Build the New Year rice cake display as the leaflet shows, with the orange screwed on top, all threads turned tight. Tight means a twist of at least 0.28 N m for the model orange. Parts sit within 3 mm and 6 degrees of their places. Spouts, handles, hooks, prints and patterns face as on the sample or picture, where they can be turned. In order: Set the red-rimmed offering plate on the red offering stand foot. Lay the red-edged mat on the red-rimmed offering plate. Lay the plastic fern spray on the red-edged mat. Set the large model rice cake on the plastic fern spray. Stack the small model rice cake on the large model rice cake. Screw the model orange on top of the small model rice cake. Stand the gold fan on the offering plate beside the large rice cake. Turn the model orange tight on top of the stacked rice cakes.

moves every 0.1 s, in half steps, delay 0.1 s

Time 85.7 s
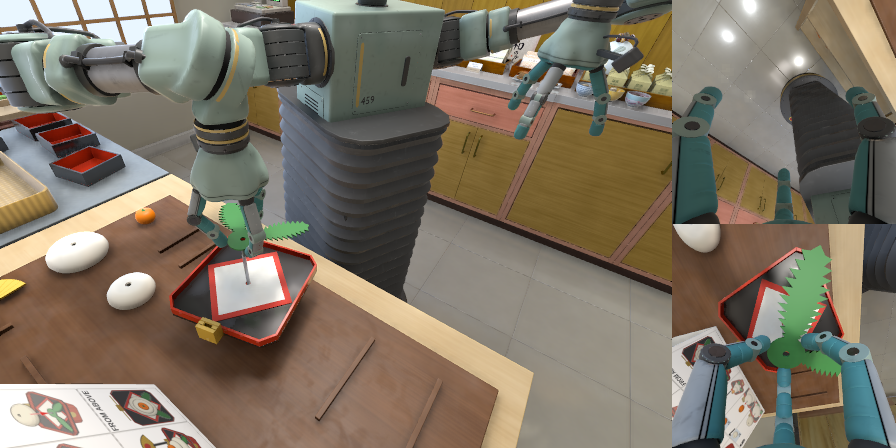C539 R468584340500600500599500517042t500474646i527515646m475515647e404536366 L591552387500600500425500434142t500582647i571459647m429459647e641507434

R498510501500506500500
R496516502500510500500
R496516502500510500500
R499516503
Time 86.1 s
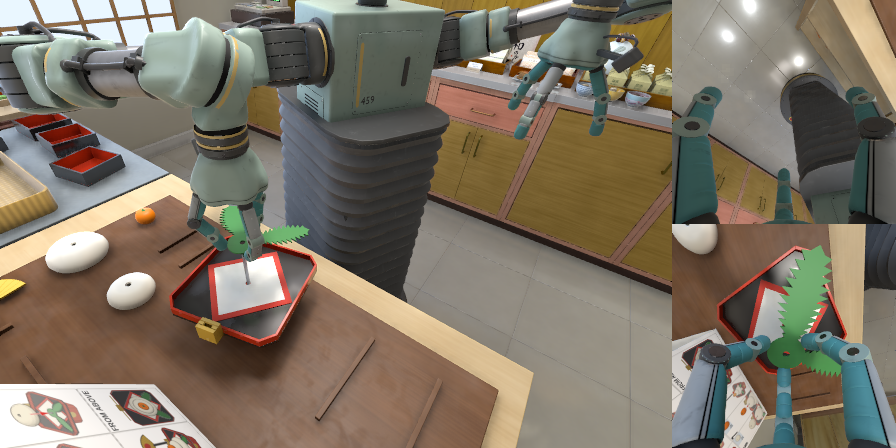C539 R468586340500600500599500514042t500474646i527515646m475515647e404537366 L591552387500600500425500434142t500582647i571459647m429459647e641507434

R499516503
R501514502
R501512502
R501508502
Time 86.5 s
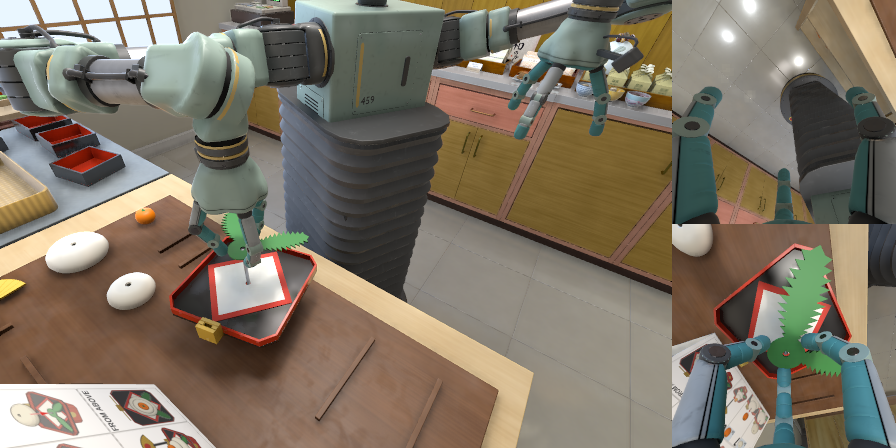C539 R467589340500600501599500512042t500474646i527515646m475515647e403538367 L591552387500600500425500434142t500582647i571459647m429459647e641507434

hold
hold
hold
R500512504
R502528504497500499500
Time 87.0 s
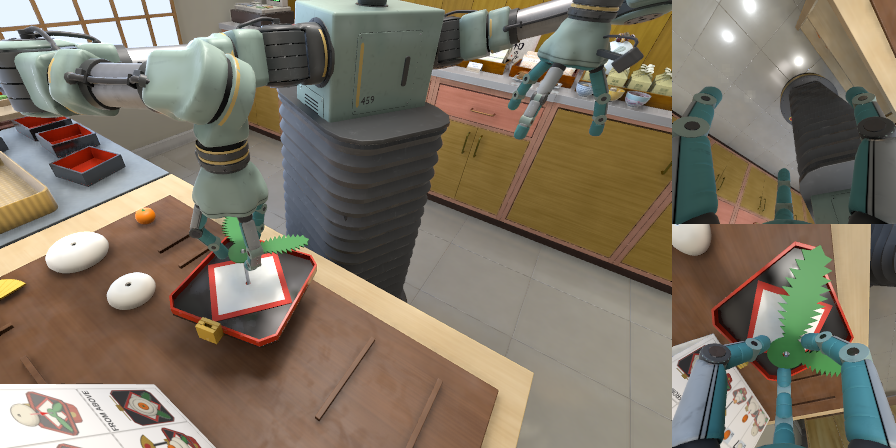C539 R467590340500600501599500512042t500474646i527515646m475515647e403538367 L591552387500600500425500434142t500582647i571459647m429459647e641507434

R501550502
R501562502
R499560503
R500550504
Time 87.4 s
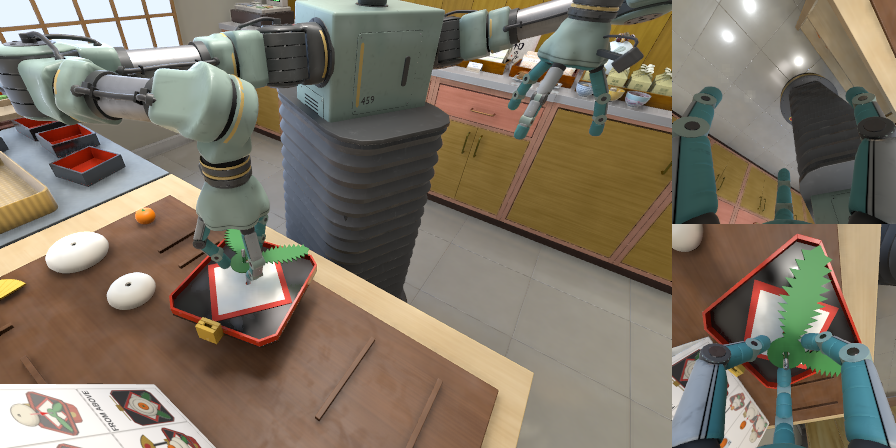C539 R468597339500600500599500512042t500474646i527515646m475515647e403539367 L591552387500600500425500434142t500582647i571459647m429459647e641507434

R500536504
R502524504
R501514502
hold
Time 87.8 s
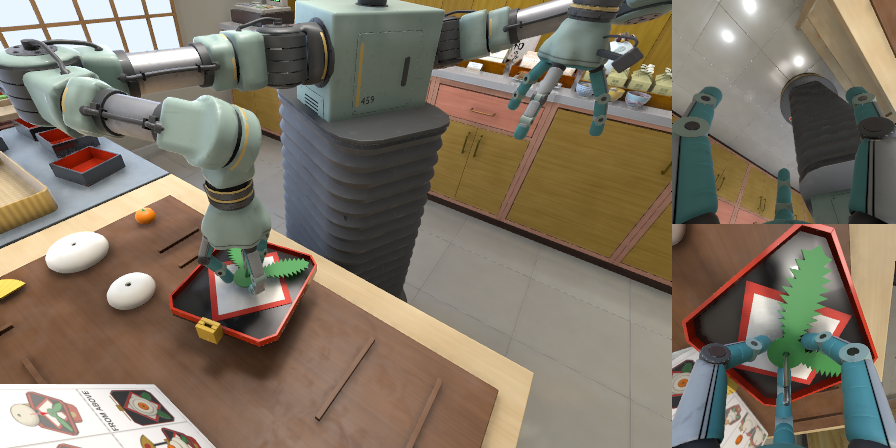C539 R467604340500600500599500512042t500474646i527515646m475515647e403541367 L591552387500600500425500434142t500582647i571459647m429459647e641507434

hold
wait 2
R500494504t500501500i499500500m501500500
R502492504t500501500i499500500m501500500
R501490502t500498500i501501500m499501500
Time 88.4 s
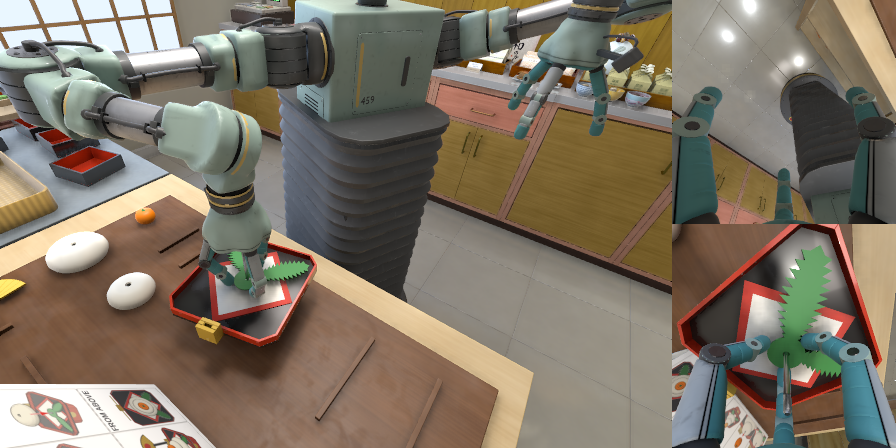C539 R467606340500600500599500512042t500474646i527515646m475515647e403541367 L591552387500600500425500434142t500582647i571459647m429459647e641507434

R501488502t500497500i503501500m497501500
R501476502t500495500i504502500m496502500
R500460504t500490500i507504500m493504500
R500432504t500483500i513508500m487508500
